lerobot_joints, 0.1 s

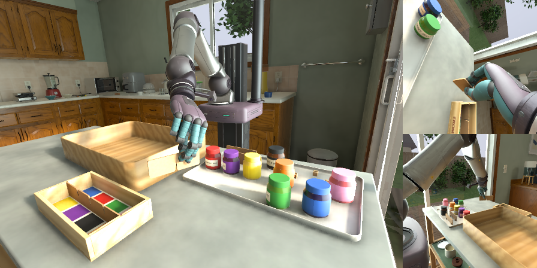R joints -2 48 28 77 -1 13 -61, 694 268 130, 42 -9 -91, 39 92 9, 0, tips 16 40 124, 25 52 125, 7 53 125, -10 42 56, -22 42 51. Torso joints 661. Base. Camera 1014 546 298, -78 -56 -27, -57 82 -5
{"j1.pos": -1.5, "j2.pos": 48.4, "j3.pos": 28.2, "j4.pos": 77.2, "j5.pos": -1.4, "j6.pos": 13.5, "j7.pos": -60.8, "grip.pos": 0, "thumb_x.pos": 15.6, "thumb_y.pos": 40.3, "thumb_z.pos": 123.8, "index_x.pos": 24.8, "index_y.pos": 52.3, "index_z.pos": 125.4, "middle_x.pos": 7.1, "middle_y.pos": 52.9, "middle_z.pos": 125.1, "ring_x.pos": -10.3, "ring_y.pos": 42.0, "ring_z.pos": 56.2, "little_x.pos": -22.0, "little_y.pos": 42.3, "little_z.pos": 51.3, "t1.pos": 661.0, "forward.pos": 0.0, "left.pos": 0.0, "turn_left.pos": 0.0}

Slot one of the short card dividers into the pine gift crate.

{"j1.pos": 11.7, "j2.pos": 61.9, "j3.pos": 44.9, "j4.pos": 60.1, "j5.pos": -1.9, "j6.pos": 33.1, "j7.pos": -86.0, "grip.pos": 0, "thumb_x.pos": 18.1, "thumb_y.pos": 61.9, "thumb_z.pos": 114.1, "index_x.pos": 21.2, "index_y.pos": 40.9, "index_z.pos": 120.4, "middle_x.pos": 5.5, "middle_y.pos": 42.2, "middle_z.pos": 119.3, "ring_x.pos": -10.5, "ring_y.pos": 42.2, "ring_z.pos": 56.0, "little_x.pos": -21.6, "little_y.pos": 42.3, "little_z.pos": 51.2, "t1.pos": 661.1, "forward.pos": 0.0, "left.pos": -0.1, "turn_left.pos": 0.0}
